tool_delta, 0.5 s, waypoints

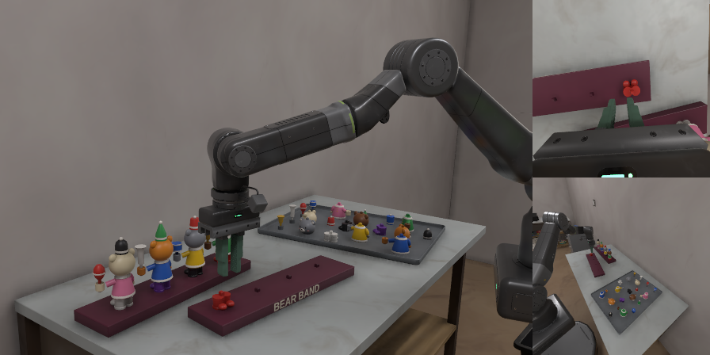R -62 364 900, 0 100 0, -74 0 -67, 20. Base. Camera 458, 0 21 98, 100 -2 0

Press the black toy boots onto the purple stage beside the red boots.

R445323495500500546500 B500500500
